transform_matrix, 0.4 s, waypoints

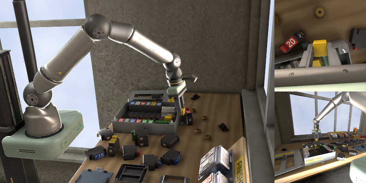R 595 231 101, 16 -3 -99, -20 -98 0, 27. Camera 779 -1079 703, -26 90 -36, 97 25 -7
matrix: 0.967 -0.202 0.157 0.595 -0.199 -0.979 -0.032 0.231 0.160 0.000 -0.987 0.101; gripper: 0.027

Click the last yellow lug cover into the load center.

matrix: 0.987 -0.029 0.160 0.537 -0.029 -1.000 0.000 0.304 0.160 -0.005 -0.987 0.083; gripper: 0.000
